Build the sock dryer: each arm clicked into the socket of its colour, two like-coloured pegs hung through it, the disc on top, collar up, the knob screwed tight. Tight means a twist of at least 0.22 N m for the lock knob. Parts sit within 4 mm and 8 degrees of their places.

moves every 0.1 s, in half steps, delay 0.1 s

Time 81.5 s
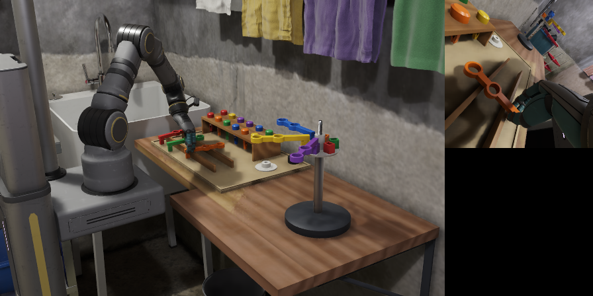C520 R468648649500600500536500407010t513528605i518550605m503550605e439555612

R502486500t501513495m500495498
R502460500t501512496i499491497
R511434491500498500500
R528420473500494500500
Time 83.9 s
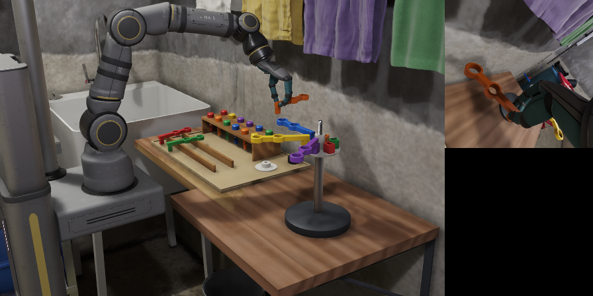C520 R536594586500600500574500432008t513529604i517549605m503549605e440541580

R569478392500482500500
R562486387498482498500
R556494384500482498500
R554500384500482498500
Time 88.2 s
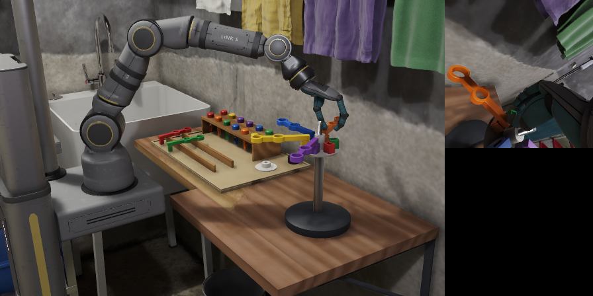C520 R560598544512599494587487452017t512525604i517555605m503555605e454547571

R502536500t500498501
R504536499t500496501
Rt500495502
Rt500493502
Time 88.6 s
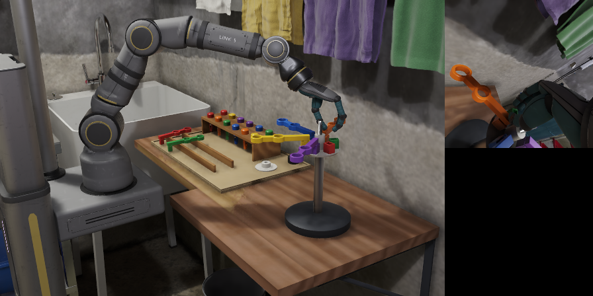C520 R559599545512599494587486453015t513528603i517555605m503555605e454547571

R508530497t500493503
R508520497t500492503
R506506499500500502500t501492503
R506494499t501492503
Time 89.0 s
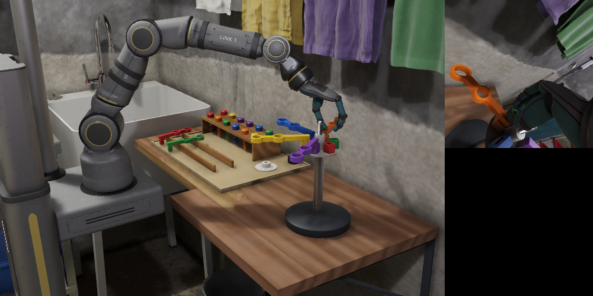C520 R559598544512599494587487453016t512526604i517555605m503555605e454547571

R504486499t501492502
R502484500t501492501
Rt500499500
Rt500504499
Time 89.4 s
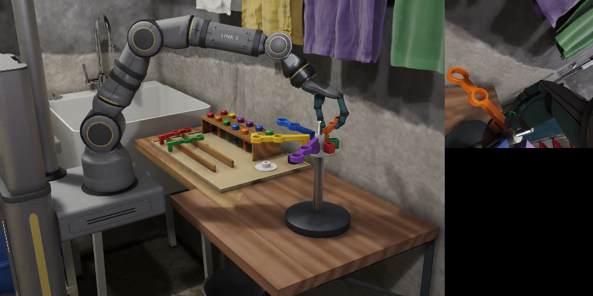C520 R560596544511599494587488453024t513518606i517555605m503555605e454547571

hold
hold
R495474505500498500500t499502499
R488454515500492500500
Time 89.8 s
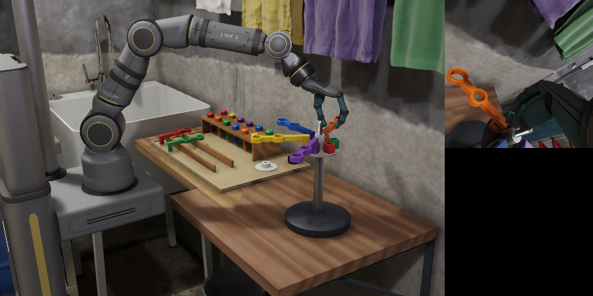C520 R560596544511599494587487453020t513522605i517555605m503555605e454547571

R469458538500480500500
R450482560500466502500
R437502576500458502500
R433510580502454502500
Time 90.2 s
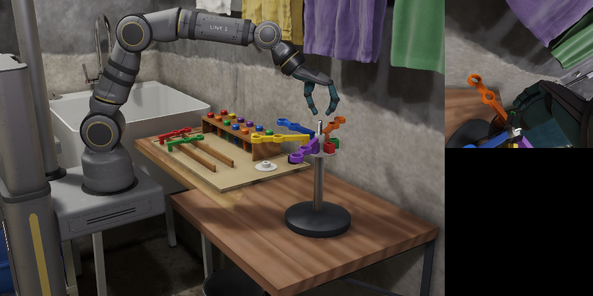C520 R554590551512599495593487465019t512523604i517555605m503555605e447544571

R432514582502454502500
R434514582501454504500
R434514582499454504500
R434514582499452504500
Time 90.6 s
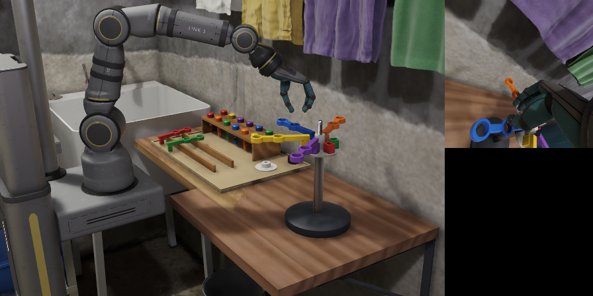C520 R542592566511599499599489492019t512523604i517555605m503555605e434539571

R432514582502452502500
R432516582502454502500
R432516582501454504500
R434516582499454504500
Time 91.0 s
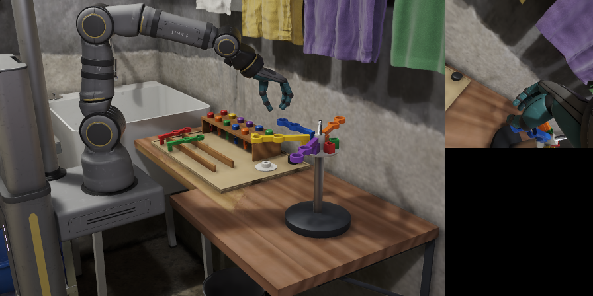C520 R530595581510599502597489521019t512523604i517555605m503555605e424538572

R434516582499452504500
R434518582500454502500
R434520582499454504500
R435522580499454504500
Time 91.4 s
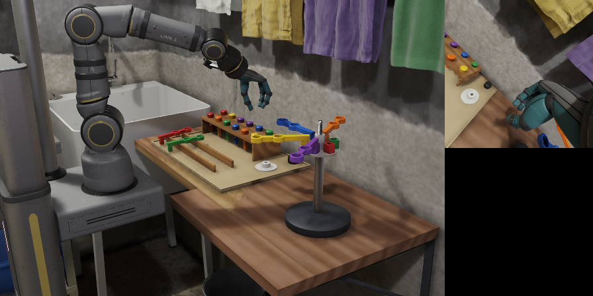C520 R517598595508600504588491548019t512523604i517555605m503555605e417537571

R435522580499452504500
R435524580500452502500e484500500
R434524582500454502500
R434526582500454502500
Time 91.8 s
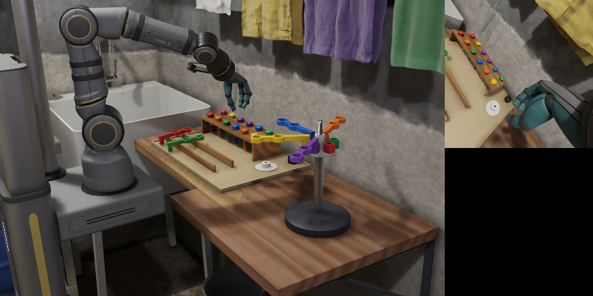C520 R505602610505600505570493571019t512523604i517555605m503555605e413538570

R434528582500454502500
R434530582498454502500
R434532582498454502500
R434532582498454502500
